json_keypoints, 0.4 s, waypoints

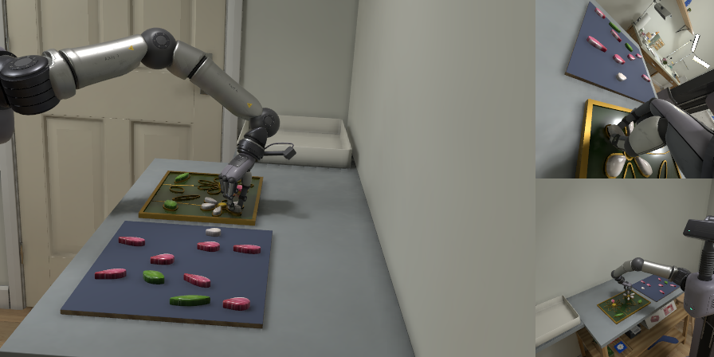R 323 -504 29, 0 0 -100, -95 31 0, 4, tips 13 27 104, 14 50 105, 5 38 53, -8 36 47. Base. Camera -894 -1115 520, 87 38 -30, 42 -91 5
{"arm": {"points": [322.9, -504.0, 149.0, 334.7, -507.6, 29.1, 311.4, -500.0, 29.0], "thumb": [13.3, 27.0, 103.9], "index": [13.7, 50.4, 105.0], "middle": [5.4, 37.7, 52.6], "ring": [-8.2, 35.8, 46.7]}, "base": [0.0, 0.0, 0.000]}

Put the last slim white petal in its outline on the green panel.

{"arm": {"points": [321.9, -503.7, 145.8, 331.4, -506.9, 25.8, 312.6, -500.0, 25.8], "thumb": [14.8, 37.6, 100.3], "index": [15.0, 40.3, 101.6], "middle": [5.4, 37.7, 52.5], "ring": [-8.2, 35.8, 46.6]}}
